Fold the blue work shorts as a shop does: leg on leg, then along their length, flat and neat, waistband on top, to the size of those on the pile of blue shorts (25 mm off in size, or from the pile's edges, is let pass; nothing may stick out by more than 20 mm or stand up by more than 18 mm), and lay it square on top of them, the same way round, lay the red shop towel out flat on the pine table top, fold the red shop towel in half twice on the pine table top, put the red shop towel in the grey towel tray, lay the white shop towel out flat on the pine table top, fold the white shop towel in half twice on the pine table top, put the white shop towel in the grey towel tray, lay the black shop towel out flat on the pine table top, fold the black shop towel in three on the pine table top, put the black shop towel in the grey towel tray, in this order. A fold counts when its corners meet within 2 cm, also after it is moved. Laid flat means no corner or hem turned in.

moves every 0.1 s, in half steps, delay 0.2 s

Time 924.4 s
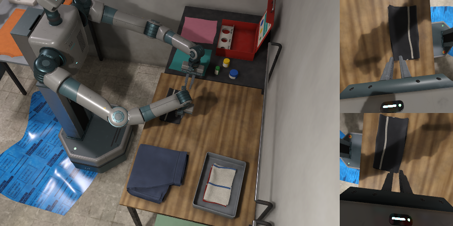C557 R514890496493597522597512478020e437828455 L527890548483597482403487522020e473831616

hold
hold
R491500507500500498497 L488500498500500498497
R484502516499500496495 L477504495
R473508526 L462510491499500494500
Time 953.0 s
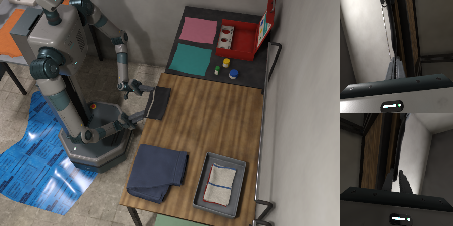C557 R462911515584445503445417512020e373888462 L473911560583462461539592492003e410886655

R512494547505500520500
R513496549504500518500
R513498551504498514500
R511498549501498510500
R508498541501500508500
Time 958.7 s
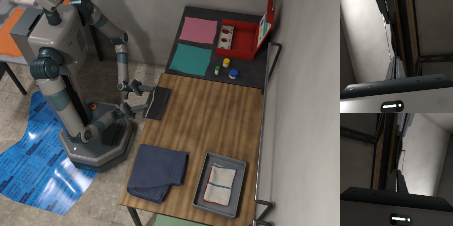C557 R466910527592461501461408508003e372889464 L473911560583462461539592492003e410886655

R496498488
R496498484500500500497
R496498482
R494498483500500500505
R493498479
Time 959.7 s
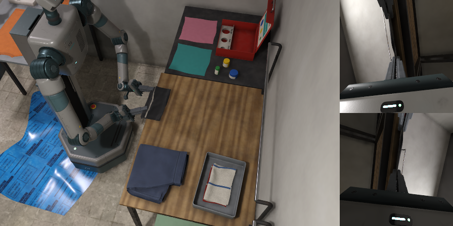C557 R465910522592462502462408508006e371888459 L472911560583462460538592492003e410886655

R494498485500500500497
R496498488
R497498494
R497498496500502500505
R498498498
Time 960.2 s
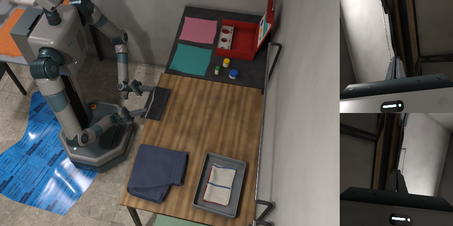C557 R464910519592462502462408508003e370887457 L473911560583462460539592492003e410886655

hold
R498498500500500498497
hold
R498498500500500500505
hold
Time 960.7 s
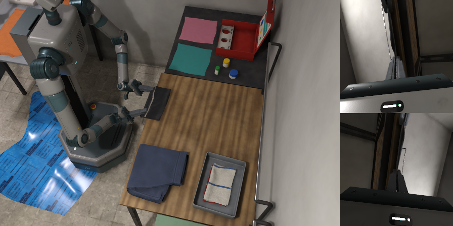C557 R464910519592461501461408509003e370887457 L473911560583462461539592492003e410886655

hold
R498498500500500500497
hold
R498498500500500498505
R497498494
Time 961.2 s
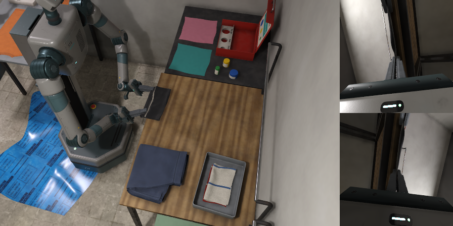C557 R464910519592462501462408508003e370887457 L473911560583462460539592492003e410886655

R496498488500500500497
R496498482
R495498478
R493500477500500500505
R493500475
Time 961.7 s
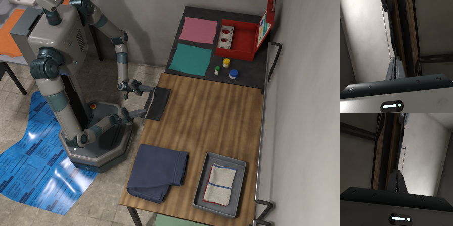C557 R464910517592462501462408508003e369886455 L472911560583462460538592492003e410886655

R493500475e502492484
R493498481500500500497
R495498480
R495498480
R496498484500500498504
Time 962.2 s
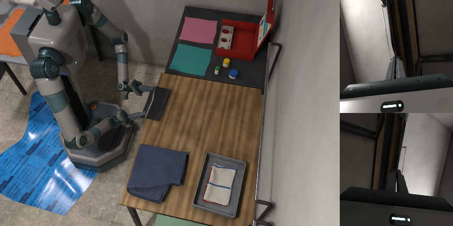C557 R463910512592462501462408508004e369885452 L472911560583462460538592492003e410886655

hold
hold
hold
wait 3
R498498498502500500497
hold
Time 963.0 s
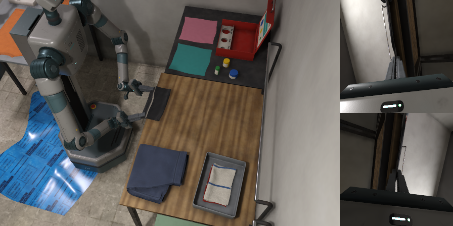C557 R462910511592461502461408508006e369884451 L473911560583462460539592492003e410886655

hold
R498498498500502500500
hold
hold
hold
hold
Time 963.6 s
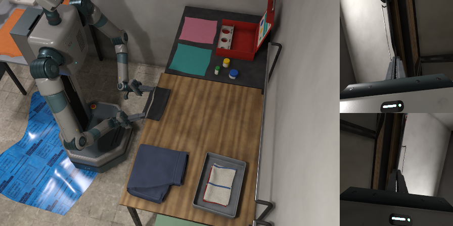C557 R462910511592461501462408508004e368884451 L473911560583462460539592492003e410886655

R500498500501500506500 L500498502501498508500
R500496500502500514500 L500496500502498516500
R502490500505500524500 L500492500505500526500
R504486501506500531500 L500486498506500531500
R508482501509500537500 L502480498509500535500
R510480501509500539500 L502478498507500537500
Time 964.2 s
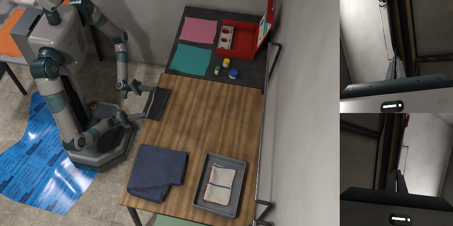C557 R463910510595469500470405507004e366882447 L473910560587470460530595494003e409885659

R512476500509500537500 L504476497507500537500
R516474500509498535500e505472463 L504478499507502537500
R518472498508498533500e513470464 L506476499509502539500
R524468497508498533500 L508476499509502539500
R528464496508500531500 L512472496507500539500e535474518
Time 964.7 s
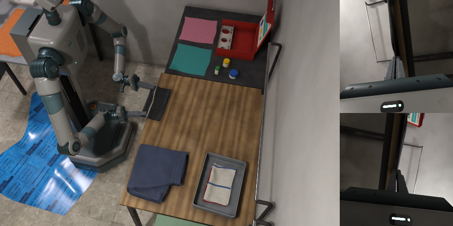C557 R464908510600499499499400500004e364877438 L474906559591497459503600500003e409880668

R522474499507500537500 L514472496507500537500
R518474498507500539500 L516468496507500537500
R520470497509500539500 L516466496509500539500
R522468497509498539500 L518464496509500539500
R524466497509500537500 L521462493509500539500
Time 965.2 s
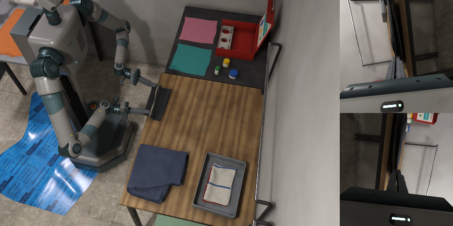C557 R469901509597524499524403495004e371871433 L477901559588524460476597505003e417875670

R526462495507500537500e572450476 L525456493507500539500
R525456493507500539500e578446480 L529450490507500539500
R527452492507500537500e580440477 L531444490507500537500
R527450490509498537500 L533444488509502537500
R529448490509500535500 L535442487509500535500
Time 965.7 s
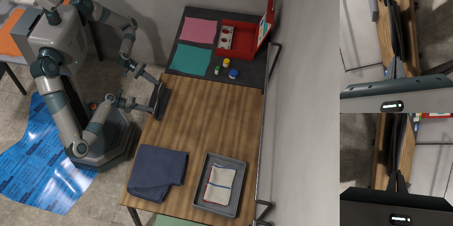C557 R475894508587549502549413489004e384861429 L483892557578549462451586510003e432868666

R531446490509500535500 L537442487508500533500
R533448490506500533500 L538444485506500533500
R535448489506500531500 L540444485506500531500
R537446487505500526500 L542444484506500527500e568438465
R538444485505500522500 L542444484505500522500e562440466
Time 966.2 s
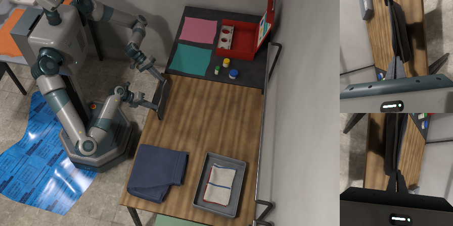C557 R482884506573568505568429485004e399848426 L491881554564569465431571515003e449856659

R542446482504500518500 L544444482502500518500
R544446482504500518500 L546446482502500518500
R546446482504500516500 L550446481502500516500
R548446482504500516500 L550448479504500516500
R550450479504500516500 L552450479504500516500
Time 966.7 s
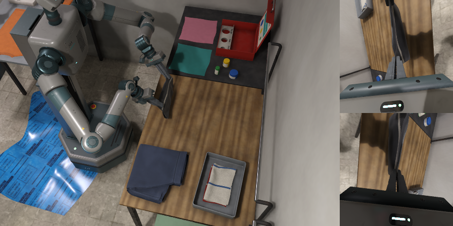C557 R490873502562578507578440482004e408837425 L500870551552579467421559517003e460845651

R553454477504500516500 L553454477504500516500
R555460477502500516500 L555460477502500516500
R559466476502500516500 L559466474502500516500
R561470474502500514500 L563470473502500514500
R563474471503500510500 L565472473501500510500
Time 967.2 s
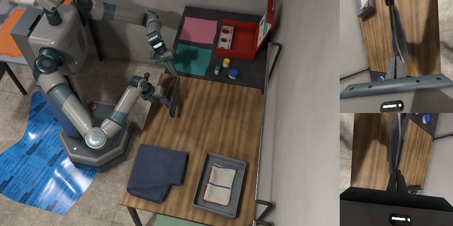C557 R502864498552585510585450481004e416828427 L512861546543585470415549519003e468835642

R565478471503500508500 L565478471501500508500
R565482471501500506500 L563482470501500506500
R553486475501500506500 L553486475501500506500
R542490480501500504500 L540492481501500504500
R523494489 L523494491
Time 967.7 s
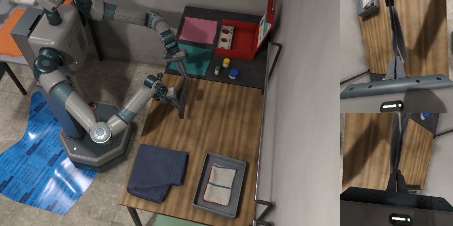C557 R515860492545588511588457481004e423822431 L526856540536589471411542519003e473828632

R509496495
hold
hold
L498498502500500502500
R498498500500500502500
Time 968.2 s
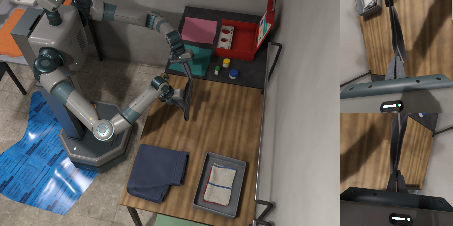C557 R520859490544589512589458481004e424821432 L530856538535589471411541520003e474827630

hold
hold
hold
hold
hold
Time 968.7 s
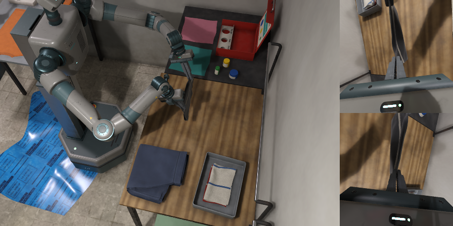C557 R520859489543589512589459480004e424821432 L530856538534589471411541520003e474827630

R497498504 L496496501
hold
hold
hold
R498496500
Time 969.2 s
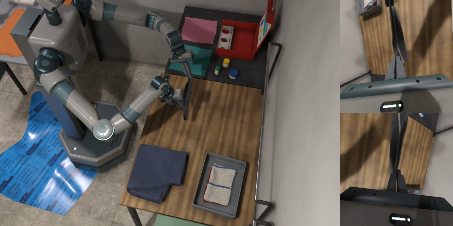C557 R520859490544589512589459481004e424821433 L530855538534589471411541520003e474827630

hold
hold
hold
B501499500
B503495500
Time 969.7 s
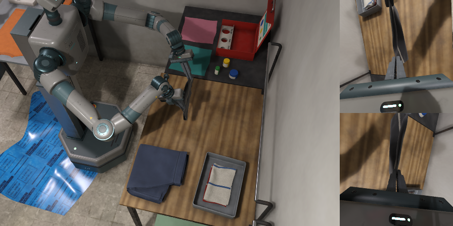C557 R520859490543589512589459481004e424821433 L530855538534589471411541520003e474827630

B507487500
B512478500
B517471501
B521464501
B524457500
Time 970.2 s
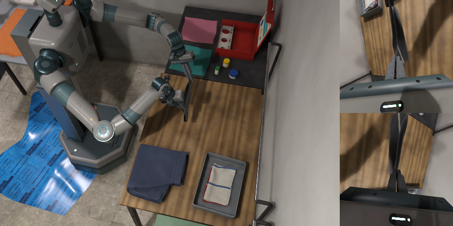C557 R522858484544589511589459481004e427821424 L532855532534589470411541519003e476827621

B527451500
B530447501
B533443501
B535440500
B536437500
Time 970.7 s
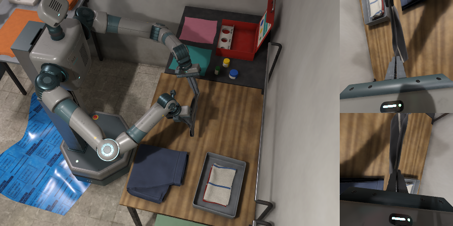C557 R530859457544589512589459481004e436821396 L540855506534589471411541519003e485827593

B536436501
B536435501
B536436500
B535438500
B534442501
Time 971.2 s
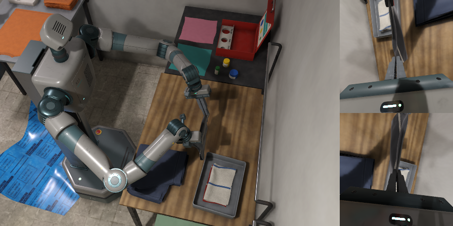C557 R542859421543589512589459481004e448821360 L552855470534589471411541519003e496827557

B532445501
B529450500
B525455500
B522462500
B518468501
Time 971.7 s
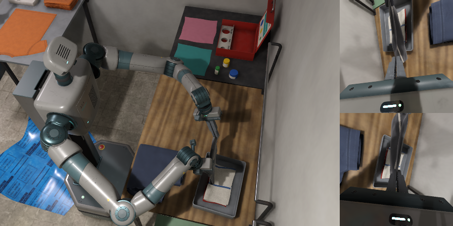C557 R552859390543589512589459481004e458821330 L562856438534589471411540519003e506827528

B514476501
B509483500
B505491500
hold
hold
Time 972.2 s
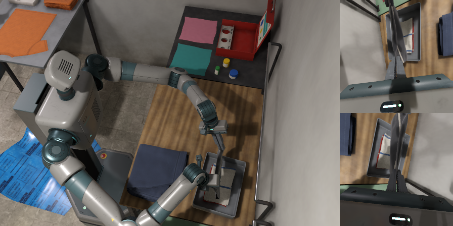C557 R557859375543589512589459481004e462821318 L567856424534589471411540519003e510827515

hold
hold
hold
hold
hold
